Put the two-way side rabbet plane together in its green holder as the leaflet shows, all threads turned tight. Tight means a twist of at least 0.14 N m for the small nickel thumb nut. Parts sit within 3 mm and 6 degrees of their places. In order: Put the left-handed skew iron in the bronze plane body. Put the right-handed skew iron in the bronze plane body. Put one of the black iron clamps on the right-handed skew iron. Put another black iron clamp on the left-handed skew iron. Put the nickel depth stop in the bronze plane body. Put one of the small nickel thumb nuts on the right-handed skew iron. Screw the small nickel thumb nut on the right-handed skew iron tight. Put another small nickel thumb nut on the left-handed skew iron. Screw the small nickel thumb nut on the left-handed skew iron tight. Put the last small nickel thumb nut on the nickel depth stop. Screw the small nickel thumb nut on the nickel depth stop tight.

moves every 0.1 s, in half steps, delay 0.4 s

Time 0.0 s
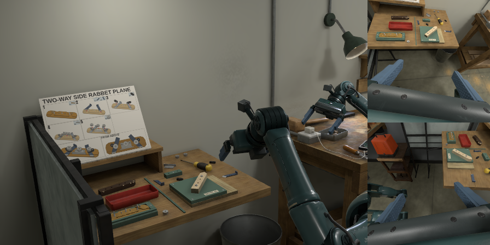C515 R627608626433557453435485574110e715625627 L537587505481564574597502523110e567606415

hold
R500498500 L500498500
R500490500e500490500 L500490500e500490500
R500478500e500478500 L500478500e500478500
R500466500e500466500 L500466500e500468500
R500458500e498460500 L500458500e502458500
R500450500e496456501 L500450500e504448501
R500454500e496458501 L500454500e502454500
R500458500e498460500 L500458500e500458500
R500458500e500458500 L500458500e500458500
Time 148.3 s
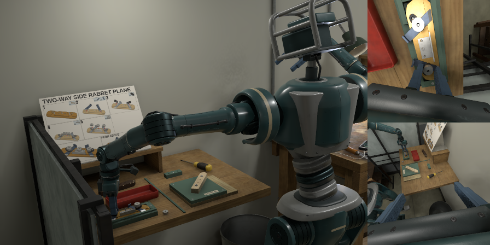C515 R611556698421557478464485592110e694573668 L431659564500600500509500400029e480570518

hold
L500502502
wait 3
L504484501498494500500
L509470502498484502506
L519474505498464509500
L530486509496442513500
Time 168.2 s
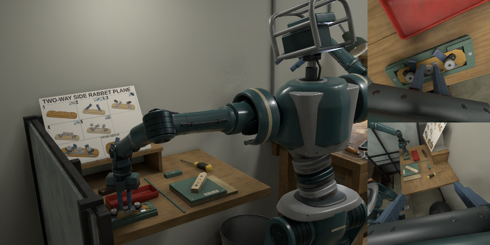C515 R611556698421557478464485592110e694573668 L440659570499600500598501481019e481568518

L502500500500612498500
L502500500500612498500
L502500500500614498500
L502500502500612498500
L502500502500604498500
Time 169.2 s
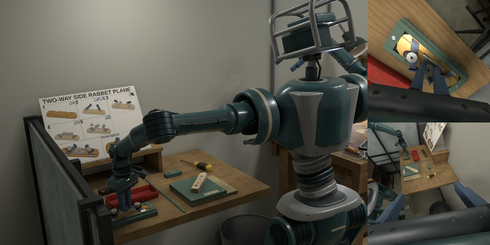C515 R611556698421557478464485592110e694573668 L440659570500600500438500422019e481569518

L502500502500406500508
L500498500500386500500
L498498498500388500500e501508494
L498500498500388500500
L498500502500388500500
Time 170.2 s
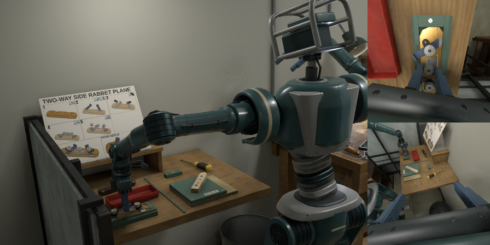C515 R611556698421557478464485592110e694573668 L440659570500600500538500407027e481570517

L500500500498386500500
L500500500500386502500
L500500500500388502500
L500500500500388500500
L500500500498386500500
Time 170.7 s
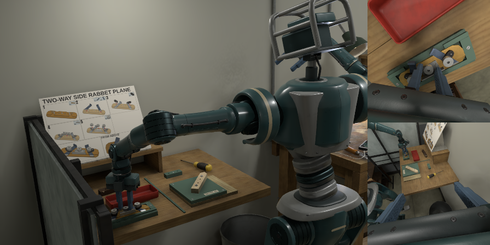C515 R611556698421557478464485592110e694573668 L440659570500600500599500486027e481569518

L500500500498386500500
L502500500500386500500
L500500500500386500500
L500500500500386500500
L500500500500386500500
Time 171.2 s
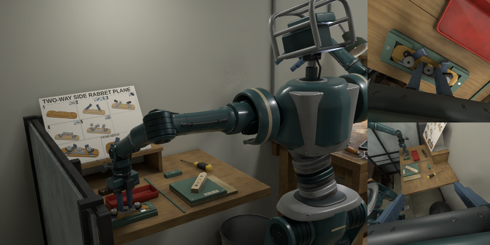C515 R611556698421557478464485592110e694573668 L440659570500600500562500579027e481569518

L500500500498386500500
L500500500498388500500
L500500500500388500500
L500498500500386500500
L500500500500386500500e500506498
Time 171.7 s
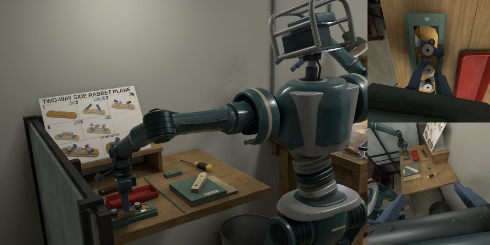C515 R611556698421557478464485592110e694573668 L440659570500600500462500592027e481568518

L500500500498386500500
L500500502500396500473
L500500500500442500500
L500500500500498500500
L502500500500554500500
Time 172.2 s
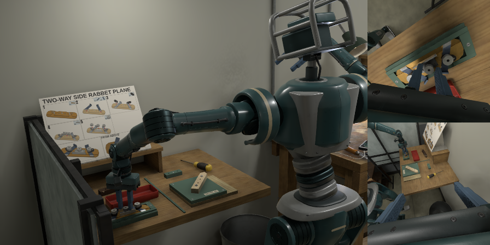C515 R611556698421557478464485592110e694573668 L440659570500600500401500514027e481568518

L502500500500594500500
L502500500500610500500
L502500500500612500500
L502500500500610498500
L502500500500612498500
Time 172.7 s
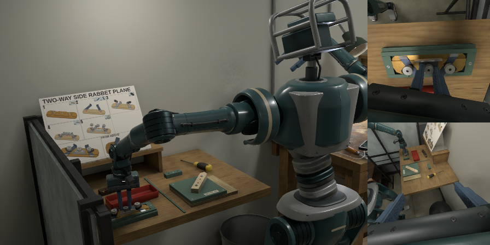C515 R611556698421557478464485592110e694573668 L440659570500600500401500484019e481569518

L502500500500612500500
L500500500502612500500
L500500500500612498500
L500500500500612498500
L500500500500612500500
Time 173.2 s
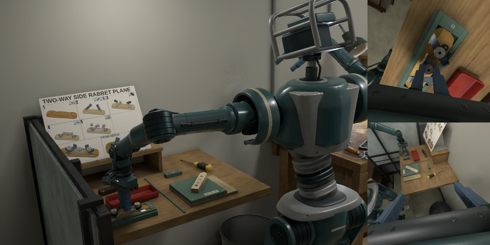C515 R611556698421557478464485592110e694573668 L440659570500600500435500576019e481569518

L500500500502614500500
L500500502502612500500e501504496
L500498502502610500500
L500498502502612498500
L500498502502614498500
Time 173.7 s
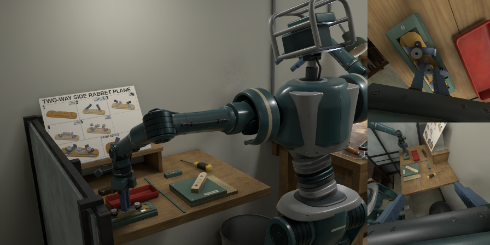C515 R611556698421557478464485592110e694573668 L440659570500600500531500595019e481568518

L500498502502612500500
L502498502502610500500
L502498502502612498500
L502498502502612498500
L502498502502612498500
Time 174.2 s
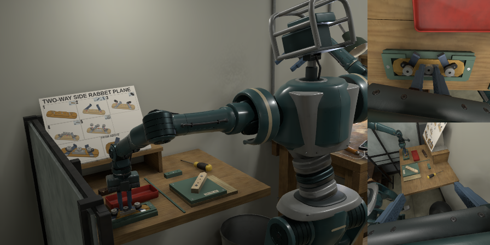C515 R611556698421557478464485592110e694573668 L440660570500600500598500521019e481569518

L502498502500612500500
L502498502500612500500
L502498502502612498500
L502498502502612498500
L502498502502612500500e501504496
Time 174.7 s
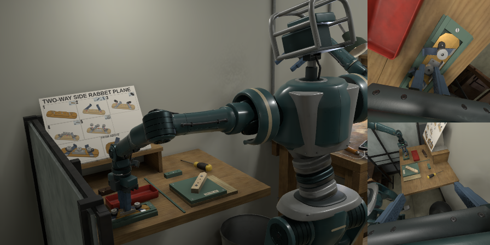C515 R611556698421557478464485592110e694573668 L440660570500600500568500427019e481569518

L502498502502612500500
L502498502500606500500
L502498500500566500500
L502498500500524498500
hold
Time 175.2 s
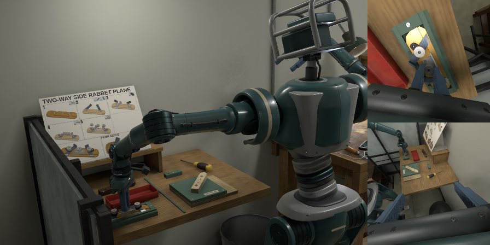C515 R611556698421557478464485592110e694573668 L440660570500600500473500404019e481569518

hold
L502498500502454500510
L502498500500408500508
L500498500500388500500
L500500500500388500500
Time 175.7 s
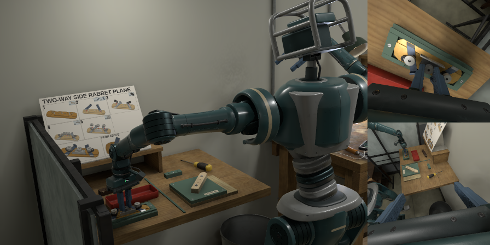C515 R611556698421557478464485592110e694573668 L440660570500600499430499429019e481569518

L500502500500386500500
L500500500500386500500
L500500500500386500500
L500500500498388500500
L500500500498388500500
